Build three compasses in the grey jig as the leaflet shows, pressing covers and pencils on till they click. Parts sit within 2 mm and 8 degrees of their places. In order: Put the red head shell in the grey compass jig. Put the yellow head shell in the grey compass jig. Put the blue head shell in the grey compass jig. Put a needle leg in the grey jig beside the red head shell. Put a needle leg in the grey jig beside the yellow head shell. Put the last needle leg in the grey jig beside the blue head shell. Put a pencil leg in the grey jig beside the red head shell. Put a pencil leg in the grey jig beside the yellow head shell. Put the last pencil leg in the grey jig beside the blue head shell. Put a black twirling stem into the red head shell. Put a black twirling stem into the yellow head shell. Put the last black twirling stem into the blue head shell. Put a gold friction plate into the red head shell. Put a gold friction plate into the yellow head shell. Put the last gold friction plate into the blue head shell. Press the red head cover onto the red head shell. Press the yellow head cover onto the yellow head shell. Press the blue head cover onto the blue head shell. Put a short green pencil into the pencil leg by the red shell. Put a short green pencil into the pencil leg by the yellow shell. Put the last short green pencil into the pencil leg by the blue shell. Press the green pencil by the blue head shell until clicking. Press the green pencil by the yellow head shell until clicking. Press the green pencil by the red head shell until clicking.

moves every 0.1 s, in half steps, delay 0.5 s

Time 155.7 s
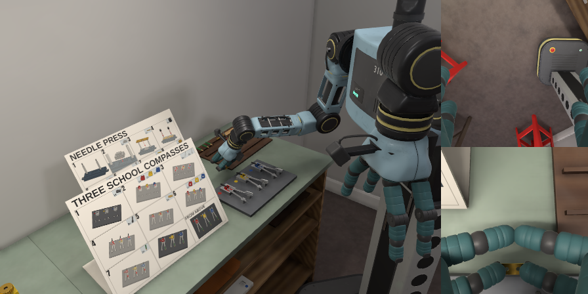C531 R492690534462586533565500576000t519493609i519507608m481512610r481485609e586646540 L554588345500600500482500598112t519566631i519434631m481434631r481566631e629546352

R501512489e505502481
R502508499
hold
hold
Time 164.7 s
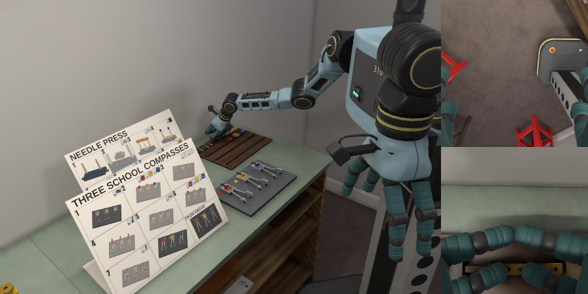C531 R482700611461587531563500578000t519493609i519508609m481514609r481486609e571632564 L554588345500600500482500598112t519566631i519434631m481434631r481566631e629546352

R509480482
hold
hold
hold
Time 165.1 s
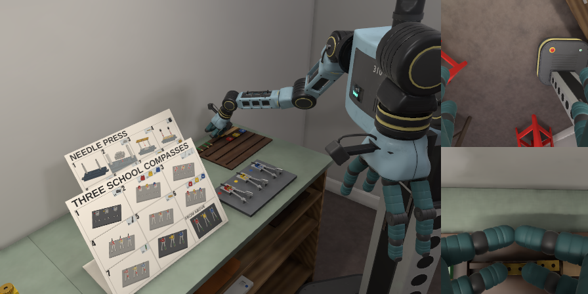C531 R482696610461587532563500578000t519493609i519507608m481514609r481486609e573633565 L554588345500600500482500598112t519566631i519434631m481434631r481566631e630546352

hold
R505492491
R509486477
R519482451
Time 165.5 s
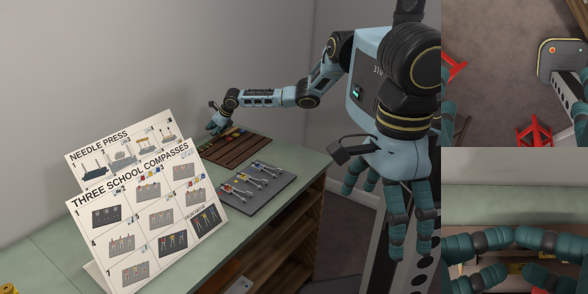C531 R483693608461587532563500577000t519493609i519507608m481514609r481486609e576633566 L554588345500600500482500598112t519566631i519434631m481434631r481566631e630546352

R527484426
R536488401
R539494386500502500500e554528469
R542496378e553528464
R544498374e549526462
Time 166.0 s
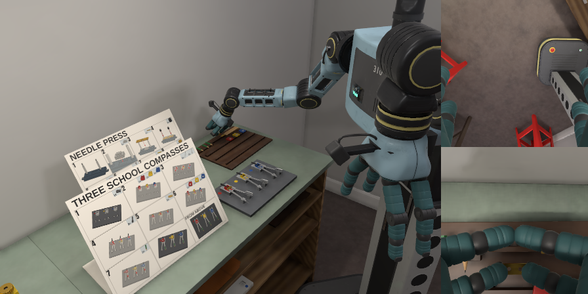C531 R484692606461587532563500578000t519493609i519507608m481514609r481486609e577633566 L554588345500600500482500598112t519566631i519434631m481434631r481566631e630546352

R546500372e546526458
R544500374500502500500e542524453
R544500374e538522451
R544500374e534520449
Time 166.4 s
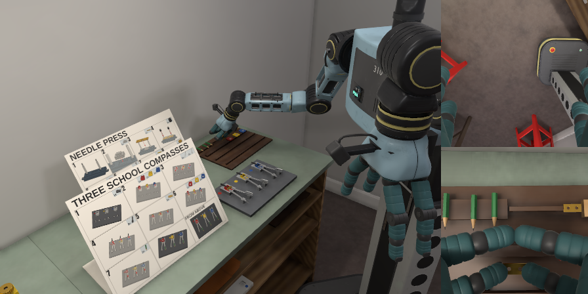C531 R489690590461586532563500577000t519493609i519507608m481514609r481486609e585637562 L554588345500600500482500598112t519566631i519434631m481434631r481566631e629546352

R546502372499502498500e531518449
R544502374e527516447
R544502377497504500500e524514447
R540504382e521512450
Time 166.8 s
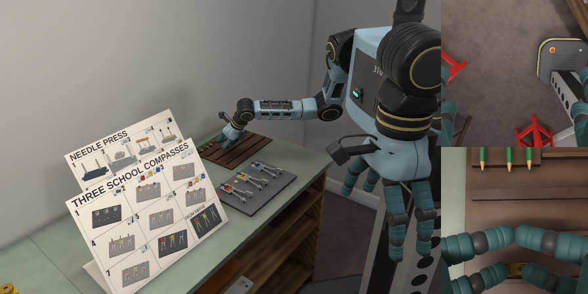C531 R496690570461586533564500577000t519493609i519507608m481514609r481486609e593641556 L554588345500600500482500598112t519566631i519434631m481434631r481566631e629546352

R535508397
R529512415
R522514438500500500500
R516516459
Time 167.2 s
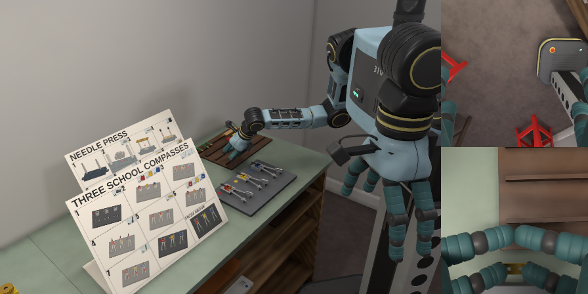C531 R503690550462586533565500576000t519493609i519507608m481514609r481486609e598644548 L554588345500600500482500598112t519566631i519434631m481434631r481566631e629546352

R511514478
R505512491
R503508497
hold
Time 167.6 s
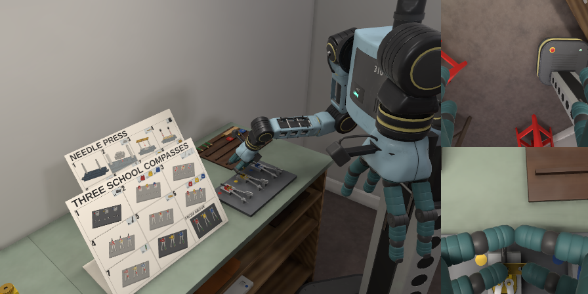C531 R508692533462587533566500575000t519493609i519507608m481514609r481486609e601646540 L554588345500600500482500598112t519566631i519434631m481434631r481566631e629546352

hold
hold
R503500503
hold
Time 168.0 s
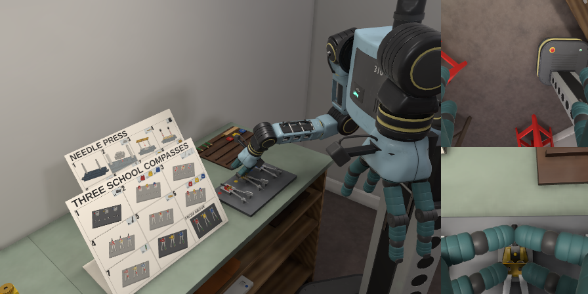C531 R509694529462586533566500575000t519493609i519507608m481514609r481486609e602647537 L554588345500600500482500598112t519566631i519434631m481434631r481566631e629546352

hold
R501502504
R502504506
R502506506
R503506503
R501506502
Rt500500499i500500499m500498499r500502499
R501502502t500496500i500504500m500500499r500500499
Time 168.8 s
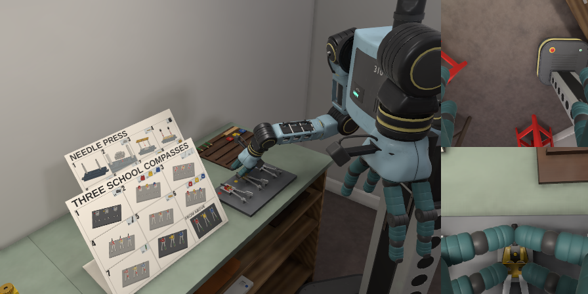C531 R510694529462587533566500575000t519493609i519507608m481514609r481486609e602647537 L554588345500600500482500598112t519566631i519434631m481434631r481566631e629546352

Rt500491501i500508501m500502500r500498500
Rt500490501i500509501m500503500r500497500
hold
Rt500497500m500502500
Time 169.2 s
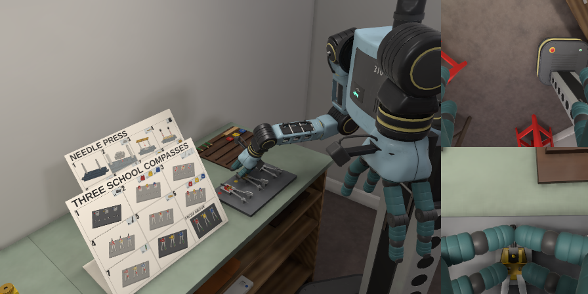C531 R510695530462587533566500575000t519493609i519507608m481514609r481486609e603646537 L554588345500600500482500598112t519566631i519434631m481434631r481566631e629546352

hold
hold
hold
hold
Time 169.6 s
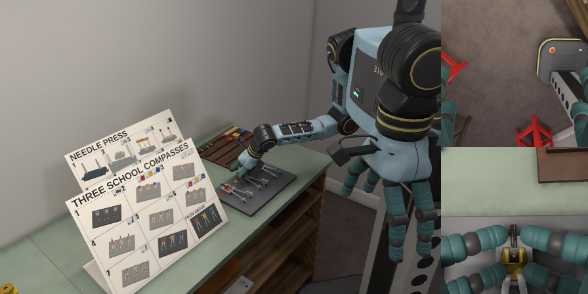C531 R510696530462587533566500575011t519486609i519513609m481515609r481485609e603647537 L554588345500600500482500598112t519566631i519434631m481434631r481566631e629546352

hold
hold
R503500503
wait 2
R501484504
R500470510
R492466540e493496523
R482472579e490492542
R473482612500498500500e486488555
R467490633e485486561
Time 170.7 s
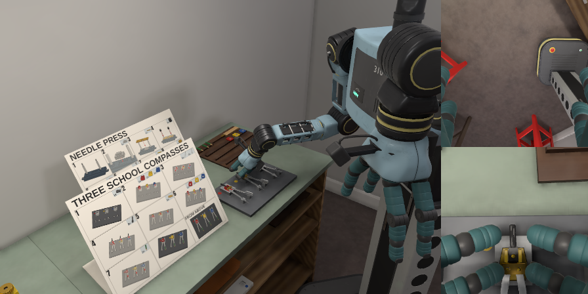C531 R510696530462587533566500575018t519483609i519517609m481517609r481483609e603646537 L554588345500600500482500598112t519566631i519434631m481434631r481566631e629546352

R466496642e484484562
R465496644500498500500e481482562
R465496644e477478560
R465496644501496502500e473476558
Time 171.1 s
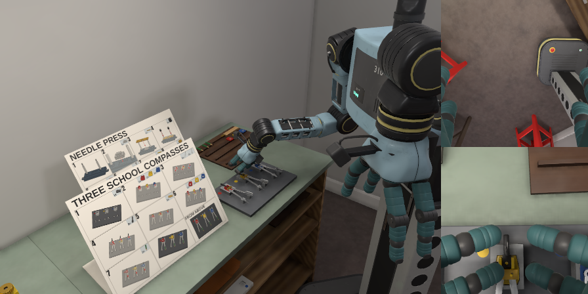C531 R509691535462587533566500575018t519483609i519517609m481517609r481483609e602646540 L555588344500600500482500598112t519566631i519434631m481434631r481566631e629546352

R465498644e470474555
R465498644500496503500e466474553
R465498644e459472551
R465498644e452470549
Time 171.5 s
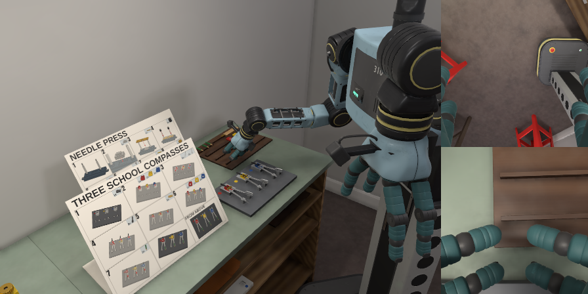C531 R503691556462587532565500576018t519483609i519517609m481517609r481483609e599644550 L554588345500600500482500598112t519566631i519434631m481434631r481566631e629546352

R466498642501498502500e447466546
R466502636
R471508622501498502500
R477514604500498500500
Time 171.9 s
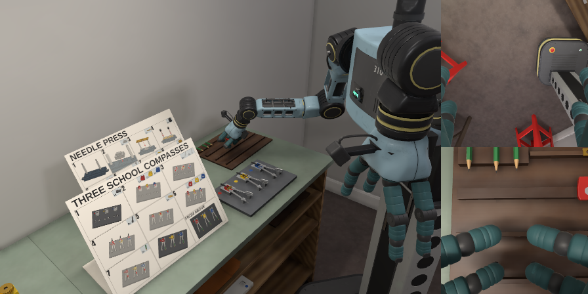C531 R497691579462587532563500577018t519483609i519517609m481517609r481483609e594640559 L554588345500600500482500598112t519566631i519434631m481434631r481566631e629546352

R484518575
R491520549
R496514527
hold
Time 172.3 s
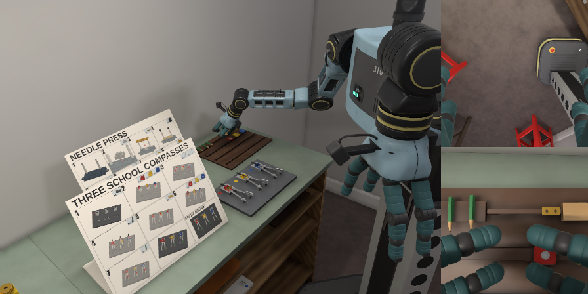C531 R491691602461587531562500578018t519483609i519517609m481517609r481483609e586635566 L554588345500600500482500598112t519566631i519434631m481434631r481566631e629546352

hold
hold
hold
hold
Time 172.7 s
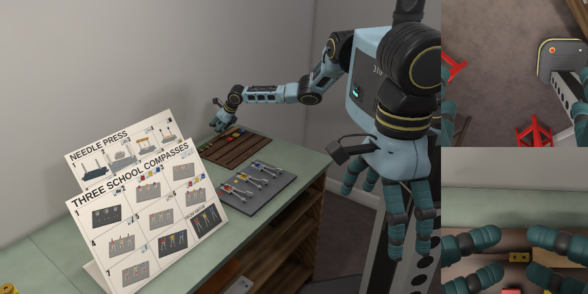C531 R487693616461587530562501579018t519483609i519517609m481517609r481483609e578631569 L554588345500600500482500598112t519566631i519434631m481434631r481566631e630546352

R502500499
R503500497
R502500496
hold
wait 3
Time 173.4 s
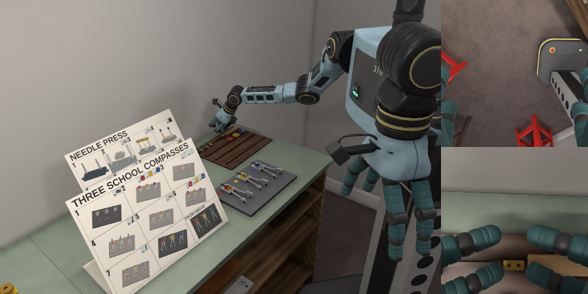C531 R487695617461587531562500579018t519483609i519517609m481517609r481483609e577630569 L554588345500600500482500598112t519566631i519434631m481434631r481566631e630546352

R503510500
R503520500500502500500
R503526500
R503524500
R503518500
